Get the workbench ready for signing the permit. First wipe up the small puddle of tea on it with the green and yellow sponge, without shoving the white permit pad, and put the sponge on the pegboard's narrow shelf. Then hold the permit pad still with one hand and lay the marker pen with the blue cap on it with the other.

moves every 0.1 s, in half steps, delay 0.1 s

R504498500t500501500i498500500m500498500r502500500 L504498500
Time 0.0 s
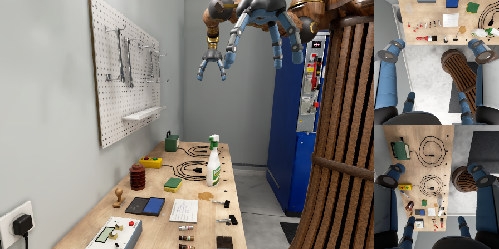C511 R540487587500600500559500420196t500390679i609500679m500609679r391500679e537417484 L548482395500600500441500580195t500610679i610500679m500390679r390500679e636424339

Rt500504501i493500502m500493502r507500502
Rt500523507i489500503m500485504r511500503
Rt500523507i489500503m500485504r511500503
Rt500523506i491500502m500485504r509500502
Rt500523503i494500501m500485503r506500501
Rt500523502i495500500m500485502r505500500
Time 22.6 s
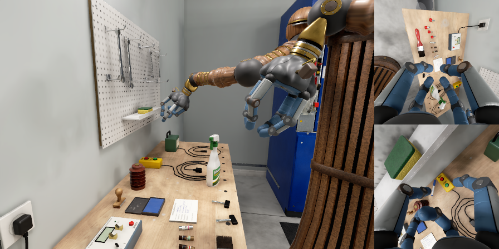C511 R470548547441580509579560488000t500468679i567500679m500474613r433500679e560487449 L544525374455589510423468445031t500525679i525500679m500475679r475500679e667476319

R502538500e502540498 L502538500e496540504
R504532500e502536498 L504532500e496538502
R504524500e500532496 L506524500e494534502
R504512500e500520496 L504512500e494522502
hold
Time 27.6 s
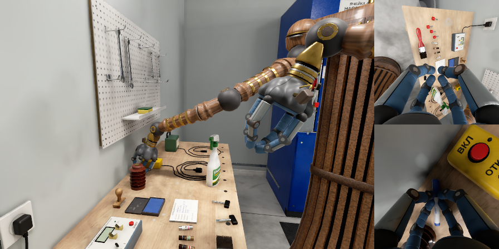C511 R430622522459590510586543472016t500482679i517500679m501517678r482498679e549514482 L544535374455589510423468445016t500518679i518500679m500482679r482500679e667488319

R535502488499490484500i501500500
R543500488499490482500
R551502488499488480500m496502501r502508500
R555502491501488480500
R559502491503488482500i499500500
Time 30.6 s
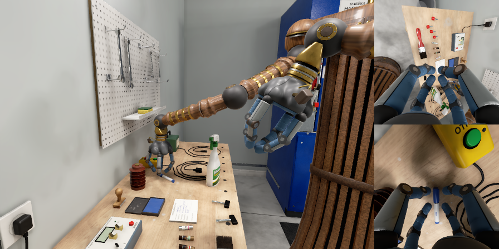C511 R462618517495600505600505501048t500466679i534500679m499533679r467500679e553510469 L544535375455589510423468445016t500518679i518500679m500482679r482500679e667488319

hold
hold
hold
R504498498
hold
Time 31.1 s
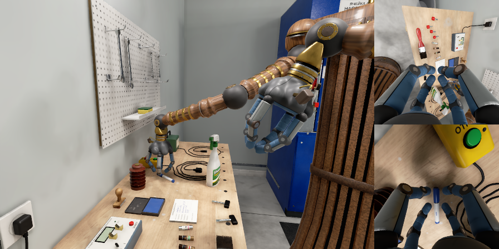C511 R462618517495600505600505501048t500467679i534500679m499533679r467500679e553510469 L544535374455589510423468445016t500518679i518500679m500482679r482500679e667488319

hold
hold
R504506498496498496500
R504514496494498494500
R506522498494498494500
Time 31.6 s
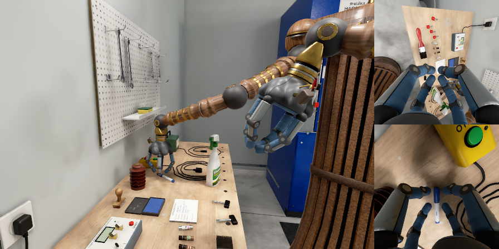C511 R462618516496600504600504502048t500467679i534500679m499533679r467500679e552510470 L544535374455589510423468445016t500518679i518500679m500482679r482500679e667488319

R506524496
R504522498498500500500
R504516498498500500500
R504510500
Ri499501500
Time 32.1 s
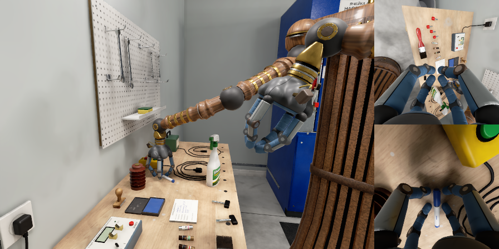C511 R462624516499600501600501503047t500467679i534499679m500533679r467500679e551512475 L544535374455589510423468445016t500518679i518500679m500482679r482500679e667488319

Rr499499500
hold
Rt500503500i497501500m500498500r502499500
R504506500t500505500i495500500m500495500r504500500
R504504500i495500500
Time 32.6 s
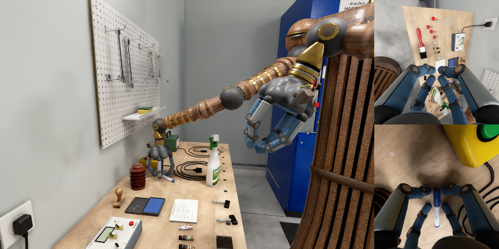C511 R462624516500600501600500503047t500467679i533500679m500533679r467500678e550512476 L544536374455589510423468445016t500518679i518500679m500482679r482500679e667488319

Rt500505500i495500500m500495500r504500500
Rt500505500i495500500m500496500r504500500
Rt500505500i495500500m500496500r504500500
Rt500505500i495500500m500496500r504500500 L502502502
R506504500t500500499i499500500m500495500r504500500 L494516510
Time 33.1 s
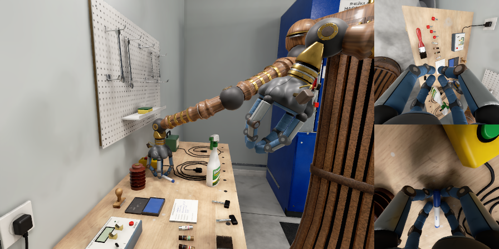C511 R462624516499600501600501503033t500475679i526500679m500527679r473500679e551512476 L544535374455589510423468445016t500518679i518500679m500482679r482500679e667488319

Rt500499500m501500500r504500500 L485532521
Rt500504498i496500498m500497498r503500498 L474552533500502500500
Rt500509497i489500495m500492496r508501496 L468566540
Rt500512495i483500492m499485493r513501493 L464576548500502500500
Rt500511495i484499492m499484492r514501493 L464578550
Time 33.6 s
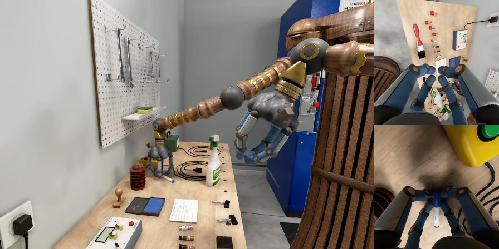C511 R462624516499600501600501503027t500477678i524501678m501524678r477499678e551512476 L538547381456589511422468446016t500518679i518500679m500482679r482500679e661493324

Ri486497493m498487493 L464580550498502502500
R508498500i488494494m497489494 L464578548498502502500
R508482500m496489494r512504494 L464578548500502500500
R506460498 L462578548
R510434490i488493494 L462580548500502502500
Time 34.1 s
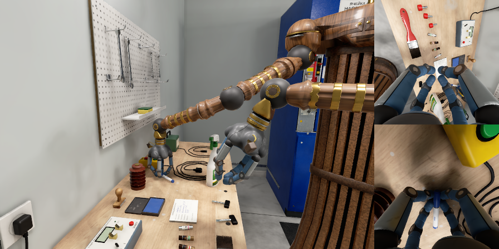C511 R463623516499600500600501503022t500479678i521503677m502520677r479498677e551512474 L527569395457590511421469448016t500518679i518500679m500482679r482500679e649503336

R519418481 L464580548
R530414469 L464578548500502502500
R538418460i488492494m495489495r511506494 L464578548500502502500
R551434448 L464578548
R561452437 L464578548500502502500
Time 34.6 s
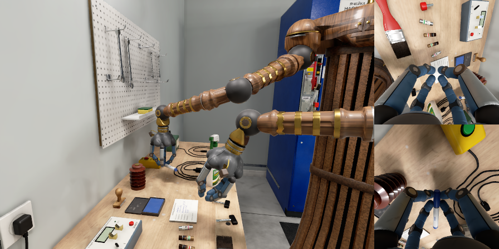C511 R468603510498600500600502503022t500479678i521503677m502520677r479498677e555502457 L516592408458590512419469449016t500518679i518500679m500482679r482500679e638512352

R566470429t500510495i488491494m494489494 L466572544
R570482425 L470562541
R572486423 L478546531498500502500
R570486425i488490493m493489494r511507494 L487530519
R565488431500502498500 L496512508
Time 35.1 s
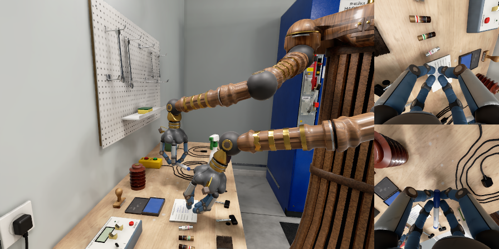C511 R485595490498600500600502503022t500479678i521503677m502520677r479498677e572497435 L506611420458590513419469451016t500518679i518500679m500482679r482500679e628517371

R557490439 L502502502500500502500
R544492454
R530494469
R515496485i488489493m492490494r512508493
R506498496
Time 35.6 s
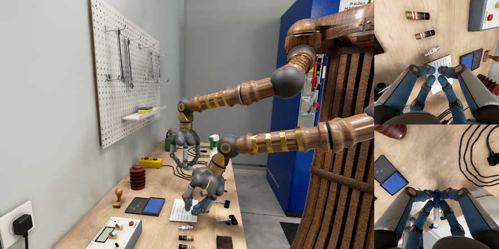C511 R498593476499600500600501502022t500479678i521502677m502520677r479498677e586495424 L505613421458590513419469451016t500518679i518500679m500482679r482500679e628518374

hold
hold
hold
Rt500511494i488489494r511509494
L504496498
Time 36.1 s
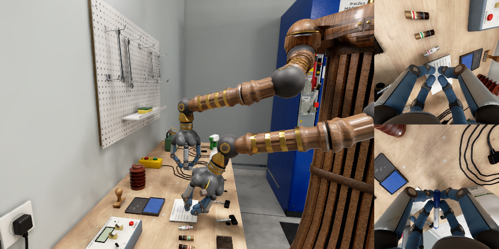C511 R498593475499600500600501502023t500479678i521502677m502520677r479499677e586495423 L505613421458590513419469451016t500518679i518500679m500482679r482500679e628518374

L504496498
Rm491489494 L504496498
hold
hold
R499510486 L502518508
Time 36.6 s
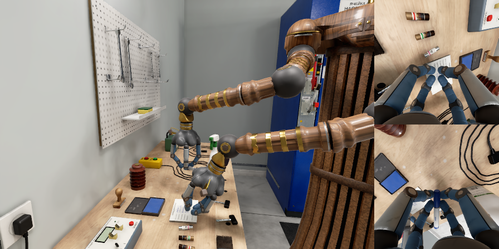C511 R498593475499600500600501502023t500479678i521502677m502521677r479499677e586495423 L505613421458590513419468451016t500518679i518500679m500482679r482500679e628518374

R491524472 L499538516
R486538459i489489494m490489494r511509494 L501542514
R481548447 L502532506
R479554439 L504518502
R479556437
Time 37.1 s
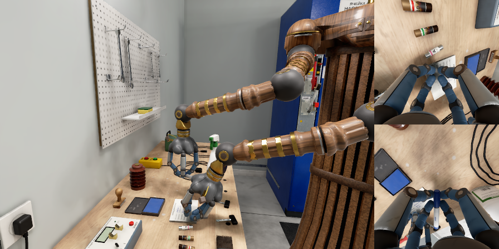C511 R495602467500600500600500502023t500479678i521502677m502521677r479499677e586498425 L504621423458590513419469451015t500518679i517500678m500483678r482500679e626521380

R483558441
R490556449 Li503498502m501497502
R500546466
R505536482 Li504498502m502496502
R506526492 Li505498502m502495502
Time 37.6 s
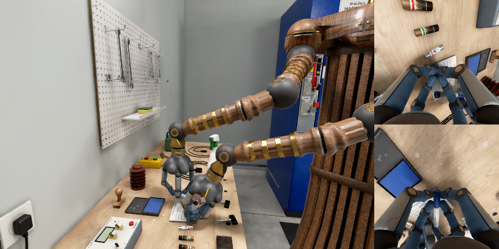C511 R490617453500600501600500502023t500479678i521502677m502521677r479499677e584505429 L504621423458590513419468451014t500518679i515501678m499485678r482500679e627521380

R504516498
R502508500 Li505497503
Li506497503m502494503
hold
hold
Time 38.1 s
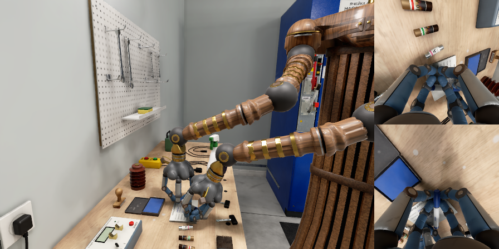C511 R491622452499600500600501502023t500479678i521502677m502521677r479499677e584508430 L504621423457590513419468451014t500518679i516500678m499484678r482500679e626521380

Rt500506497i494496497m496495497r505504497 Li507497503m502494503
Rt500499500i499500500m500499500r501500500 L506504498
Ri501500500m500501500r499500500 Lm502493504
Rt500498500i502499500m500501500r498501500
Rt500498500i502499500m499502500r498501500 Li508497504
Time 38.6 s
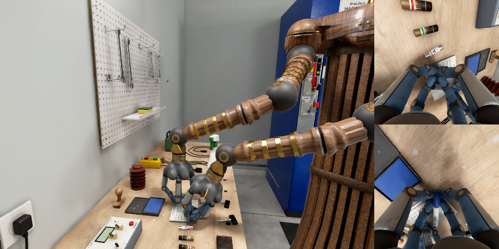C511 R491622452499600500600501502025t500477678i522504678m503522677r478498677e584508430 L504621423457590513419468451015t500518679i516500678m500484678r482500679e626521380

Rt500497500i503499500m499503500r497501500 Lm503492504
Rt500490500i510497500m498511500r490501500
Rt500485500i515497500m498516501r484501501
Rt500483501i519498501m498519502r481501502 Li508498504
Rt500488500 Lm502492504
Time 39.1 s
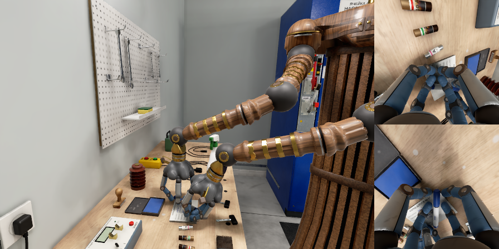C511 R491622452499600500600501502046t500467678i531501678m501532677r468499677e584508430 L504621423457590513419468451015t500518679i517500678m500483679r482500679e626521380

Lm502491504
Rt500497500m500505500r496501500 Li509498504
Rr497501500
Rm500503500
Rm500501500r499500500
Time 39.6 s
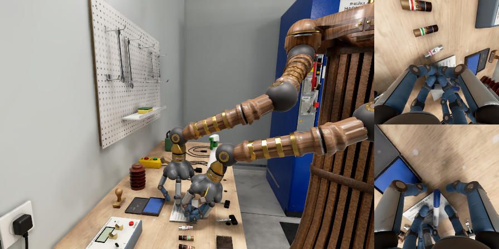C511 R491622452499600500600501502072t500454679i545501679m500546679r455500679e584507430 L504621423457590513419468451015t500518679i517500679m500483679r482500679e626521380

Lm502490504
Li510499504
Ri501499500
hold
hold
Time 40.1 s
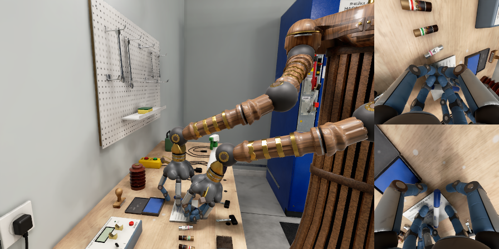C511 R491622452499600500600501502073t500454679i545500679m500546679r454500679e584507430 L504621423457589513419468451015t500518679i517500678m500483679r482500679e626521380

R502486500m500500501 Lm502490504
R502468500m500499501 Lm502489504
R500450502m500499500 L508496496
R498434510e498478490 L510480494i510499505
R491422522 L513456487
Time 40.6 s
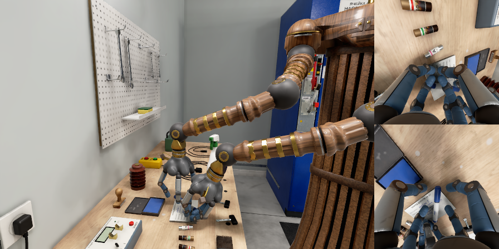C511 R490616452499600500600501502072t500454679i546500679m500546679r454500679e585504428 L504620423457590513419468451018t500518679i519500679m500480679r482500679e627521380

R484418535 L515434477i499500500m500501500
R482420541 L518420469i493501497m499507498
R484428539 L520414467i492501496m498508497
R486442531 L520418467m499506498
R491458522 L518426469
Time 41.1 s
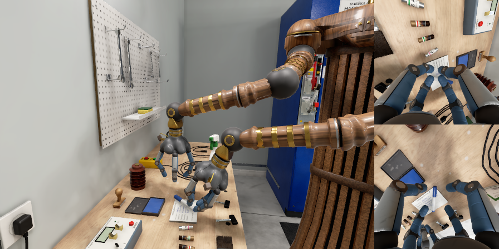C511 R486595461499600500600501502072t500454679i546500679m500545679r454500679e582495426 L508603417457589512419468451019t500518679i521499680m501479681r482500679e631515365

R497476514 L515440475m500502499
L513456483
L508472490
L504488496
hold
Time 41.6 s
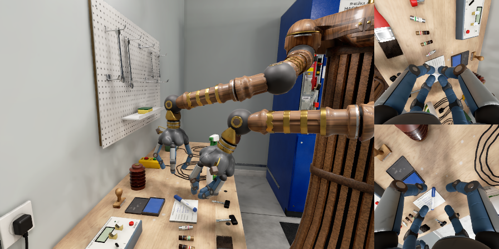C511 R484589464499600500600501502072t500454679i546500679m500545679r454500679e579492427 L511589411457590512419468451016t500518679i518500679m500482679r482500679e634510356

hold
hold
hold
hold
hold
